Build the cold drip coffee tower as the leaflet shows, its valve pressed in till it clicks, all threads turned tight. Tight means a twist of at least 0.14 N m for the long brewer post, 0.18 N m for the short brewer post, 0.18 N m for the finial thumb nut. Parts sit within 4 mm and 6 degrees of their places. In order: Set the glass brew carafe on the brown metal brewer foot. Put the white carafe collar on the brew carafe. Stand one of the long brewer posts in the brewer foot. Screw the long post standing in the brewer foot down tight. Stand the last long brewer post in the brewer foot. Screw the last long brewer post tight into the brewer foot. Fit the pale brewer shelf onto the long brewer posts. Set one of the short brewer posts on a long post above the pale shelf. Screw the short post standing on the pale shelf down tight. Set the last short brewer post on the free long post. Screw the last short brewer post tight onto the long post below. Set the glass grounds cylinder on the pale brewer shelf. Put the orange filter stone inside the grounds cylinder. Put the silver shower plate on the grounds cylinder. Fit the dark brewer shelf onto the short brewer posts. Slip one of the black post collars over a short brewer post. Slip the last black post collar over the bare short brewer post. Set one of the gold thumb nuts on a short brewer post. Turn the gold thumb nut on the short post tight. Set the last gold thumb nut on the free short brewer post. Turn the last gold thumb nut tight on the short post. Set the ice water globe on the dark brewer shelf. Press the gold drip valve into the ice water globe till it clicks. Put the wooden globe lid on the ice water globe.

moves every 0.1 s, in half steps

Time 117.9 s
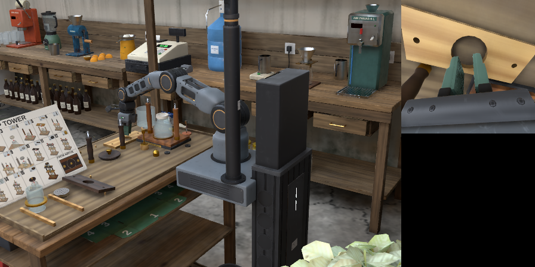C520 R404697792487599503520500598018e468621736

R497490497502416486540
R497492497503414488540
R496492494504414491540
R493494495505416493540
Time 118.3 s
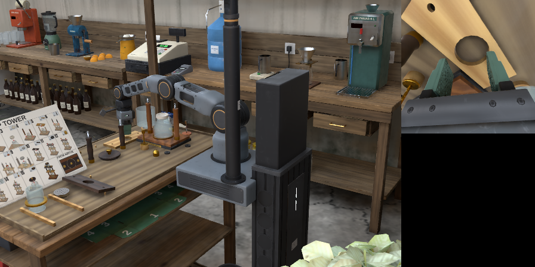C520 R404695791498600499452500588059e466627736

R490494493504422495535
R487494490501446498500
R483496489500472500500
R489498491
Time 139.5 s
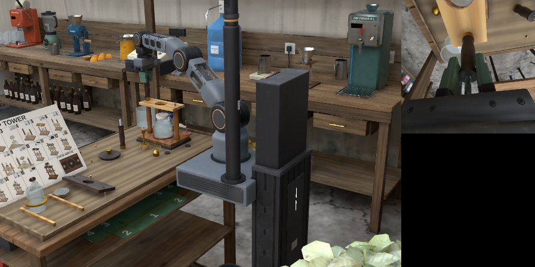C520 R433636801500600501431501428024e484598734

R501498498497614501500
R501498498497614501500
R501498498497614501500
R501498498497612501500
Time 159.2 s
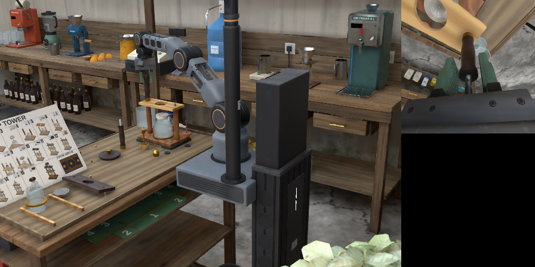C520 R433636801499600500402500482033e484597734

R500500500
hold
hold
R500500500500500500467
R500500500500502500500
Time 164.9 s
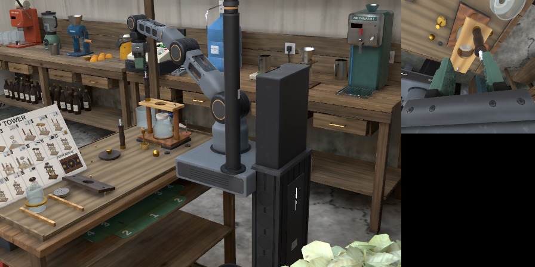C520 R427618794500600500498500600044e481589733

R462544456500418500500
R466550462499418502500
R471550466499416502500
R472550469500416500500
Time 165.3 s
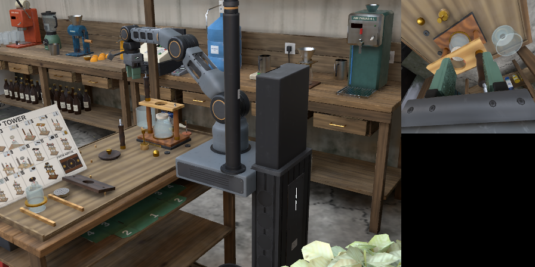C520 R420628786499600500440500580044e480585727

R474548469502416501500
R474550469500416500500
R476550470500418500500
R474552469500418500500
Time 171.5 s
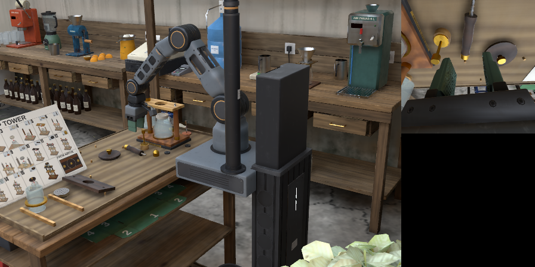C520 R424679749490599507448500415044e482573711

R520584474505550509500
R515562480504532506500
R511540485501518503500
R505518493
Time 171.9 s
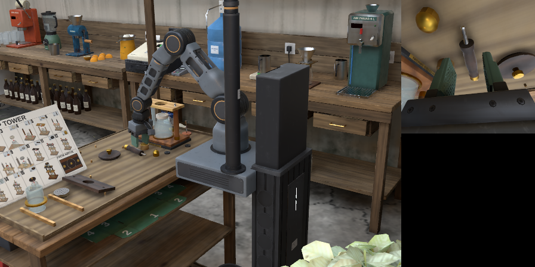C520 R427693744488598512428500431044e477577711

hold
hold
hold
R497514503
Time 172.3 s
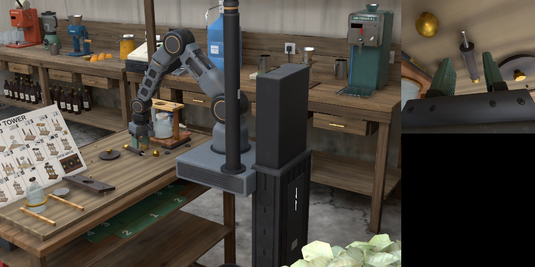C520 R427694744488598512427500431044e477577712

R494532508
R494544508500498500500
R494546508502498501500
R496536505
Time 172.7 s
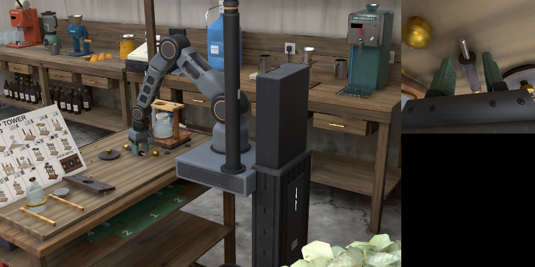C520 R426702745488598513428500431044e472583715

R497522503
R497508501
R500502500
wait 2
R500500500500500500460
R500500500500500500460
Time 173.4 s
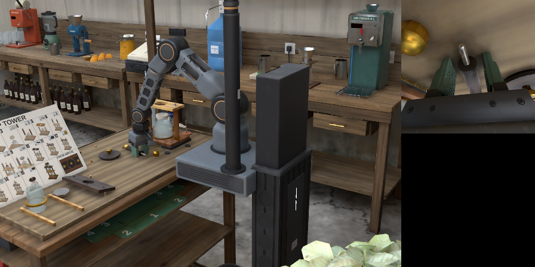C520 R426705746488598513428500431044e471585716

R500500500500500500460
hold
R500500500500500500460
R500500500500500500467
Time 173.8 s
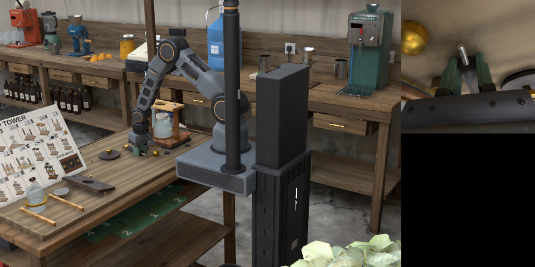C520 R426705746488598513428500431024e471585716

hold
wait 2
R500492500
R500482500498498499500
R502458501495494496500
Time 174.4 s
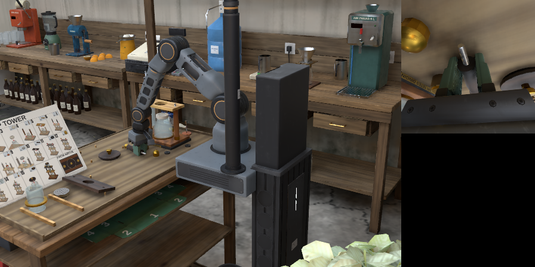C520 R426703746488598512428500430024e472584715

R507438505493488491500
R512428512485476483500
R518430519480464474500
R520434519478458469500
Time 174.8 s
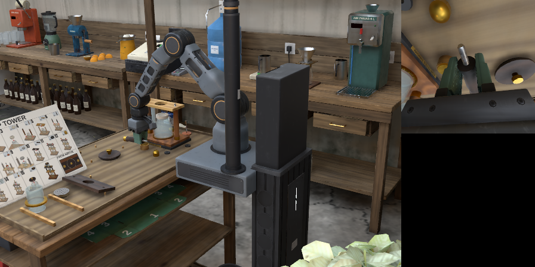C520 R428689748498600502441500419024e477578715

R522436520478456465500
R524436521480454459500
R525436524485450454500
R526436526489446450500
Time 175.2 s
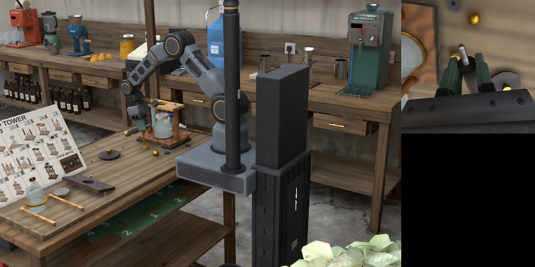C520 R433675752528596492471500404024e476580716

R529432530493442445500
R529428534499438441500
R526426535505438441500
R526424537512438442500
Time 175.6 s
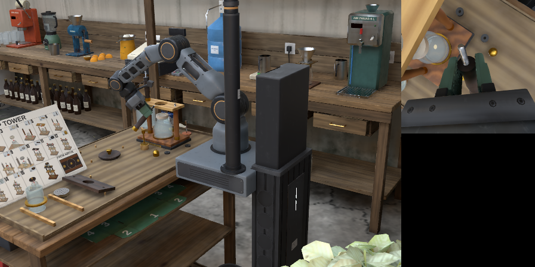C520 R439660759564576510515501401024e472584715

R523420538518438442500
R521418542525438446500
R519414543529440452500
R517412542531444457500
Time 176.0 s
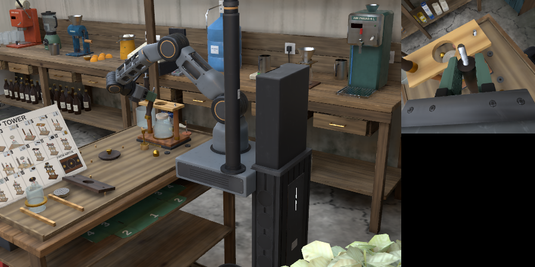C520 R444643767575543551556501417024e472580709

R516414539530450465500
R511432531524464475500
R509452521515478485500
R503476512508488492500
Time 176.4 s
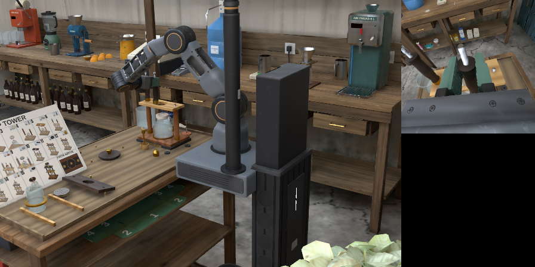C520 R447628774564519575576500435024e479573706

hold
hold
hold
hold
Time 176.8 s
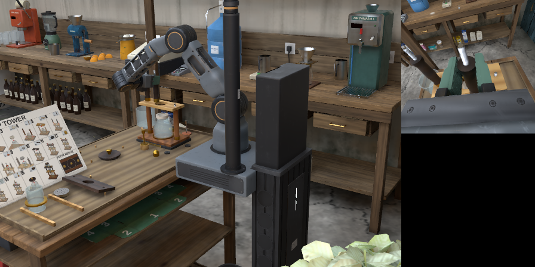C520 R447627775562517576578500437024e479573705

R517500501
R535502504
R560502506
R575504508
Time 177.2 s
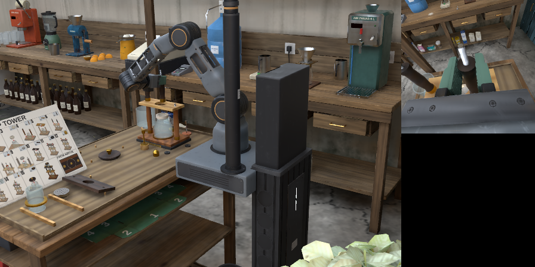C520 R456628775562517577578500437024e483570705

R573506507
R559508505
R538508503
R523508503
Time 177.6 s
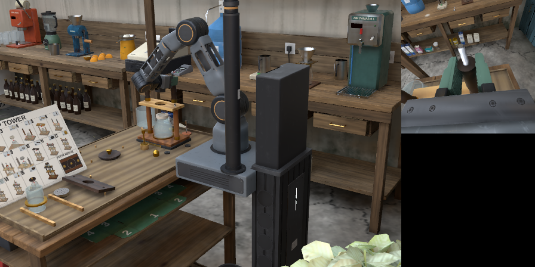C520 R467629776562517577578500437024e490566704

R510512502
R502516501
R500518500
R500520500
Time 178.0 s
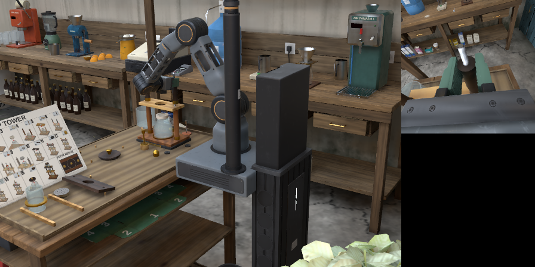C520 R468631776562516577578501437024e490566705

R499522502
hold
hold
R500514504
R500508504
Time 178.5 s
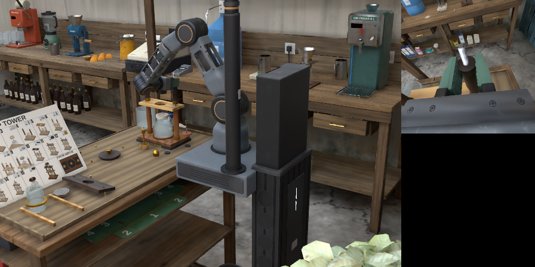C520 R468631776562516577578501437024e489566705

R499500502
R499494502
hold
hold
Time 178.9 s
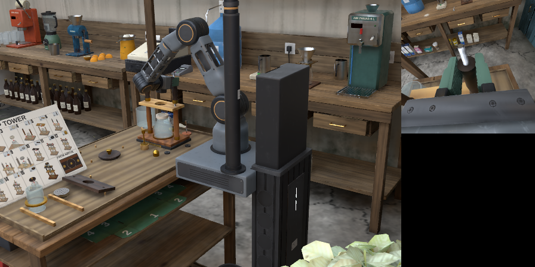C520 R468630777562517576578500437024e490566705

R498506499
R498512499
R500516500
R500516500
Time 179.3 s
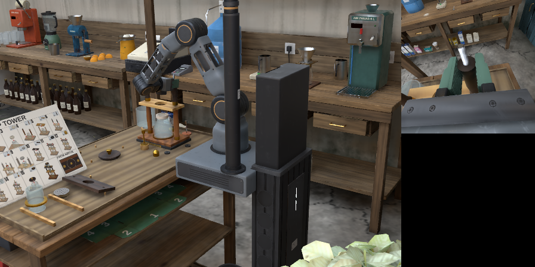C520 R467632777562517576578500437024e489567705

R500510500
hold
hold
R502506501500502500516
hold
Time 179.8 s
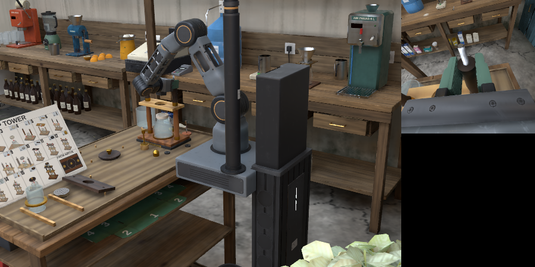C520 R467633777562517576577500437024e489567706

hold
hold
hold
hold
hold
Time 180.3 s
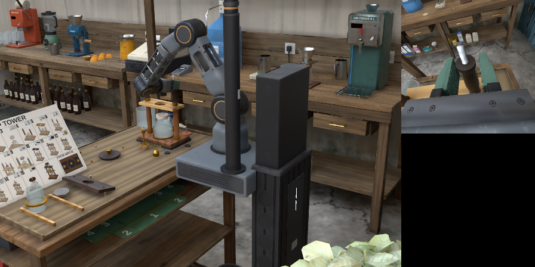C520 R467634777563517576577500436038e488567706

hold
hold
hold
R500500500496498505500
R500500500489494511500
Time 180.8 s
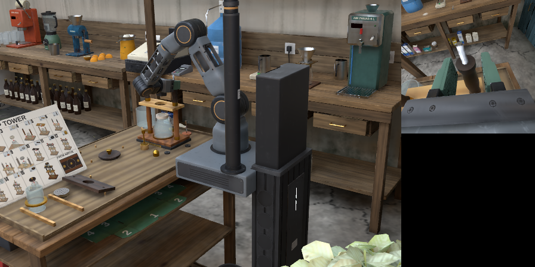C520 R467634777562518576577500437040e489567706

R500502500474490521500
R499506502454484533500
R499508502442480539500
R498506499437478541500
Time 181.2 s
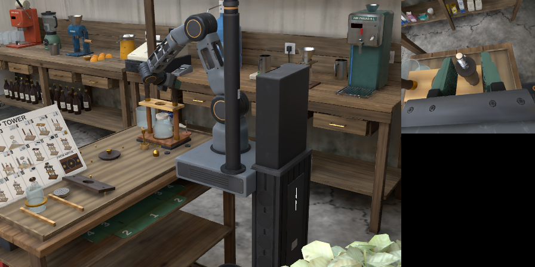C520 R468635777547552571584500445040e500561701

R496504498439480537500
R494502498446480531500
R496502498450482525500
R497500497452484521500
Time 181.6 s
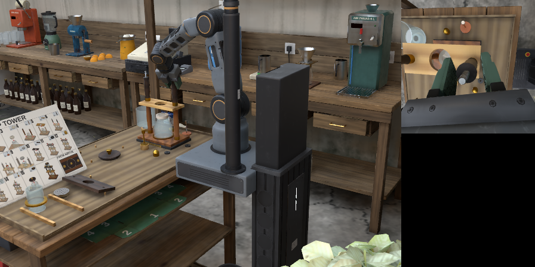C520 R467636776522585548591500457040e510558698

R498500495450484520500
R496500494448484521500
R495500496449474518500
R497500497453456513500
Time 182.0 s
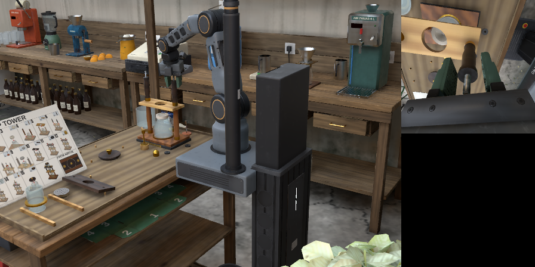C520 R466635776505599515595500470040e510559703

R500500496467436506500
R499500497485420500500
R499500497496422498500
R501500498500442500500
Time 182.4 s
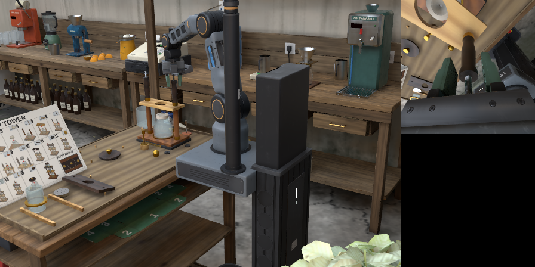C520 R466635775500600500598500521040e509560707

R500500500500466500500
R500500500500486500500
hold
hold
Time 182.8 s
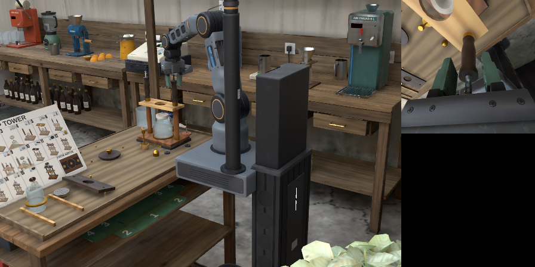C520 R466635775500600500593500536040e509560707

R503500499500500500460
R501502498500502500500
R500502500500512500500
R500500500500528500500
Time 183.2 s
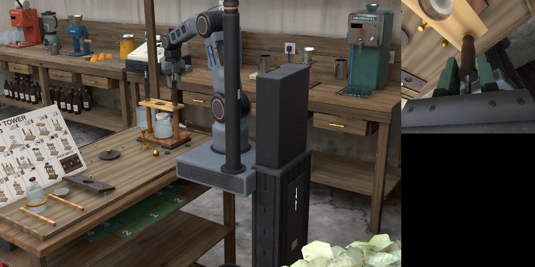C520 R466636775500600500594500533025e509560706

R500500500500560500500
R500500500500594500500
R500500500500610500500
R500500500500612500500
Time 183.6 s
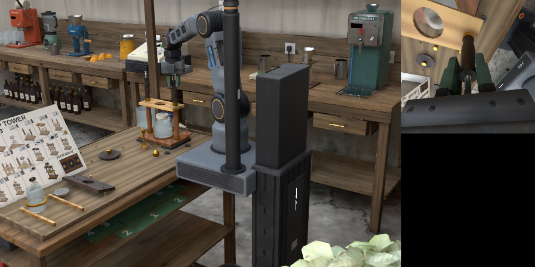C520 R466636775500600500597500474024e509560706

R500500500498612499500
R500500500497614501500
R501500498497614501500
R501500498497614501500
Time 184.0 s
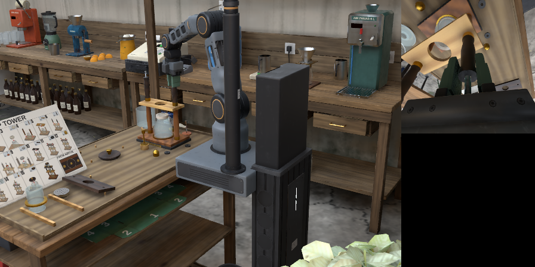C520 R466636775500600501546501411024e509560706

R503498499497612501500
R503498499497614501500
R501498498497614501500
R501498498497614501500
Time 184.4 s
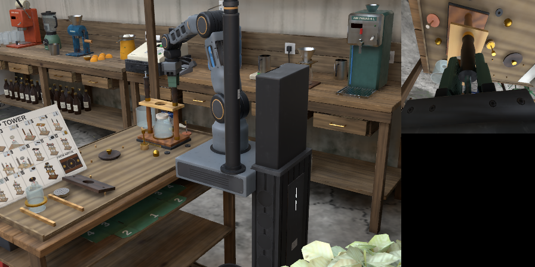C520 R466636775500600501466501406024e509560706

R501498498497612501500
R502498496497612501500
R502498496499614502500
R502498496497614501500
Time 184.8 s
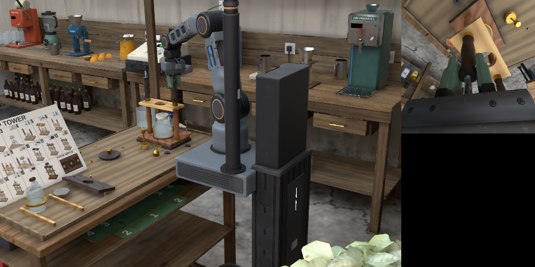C520 R466636775501600501408501461024e509560706

R501498498499614502500
R501498498499614502500
R501498498499614502500
R499498497499612502500
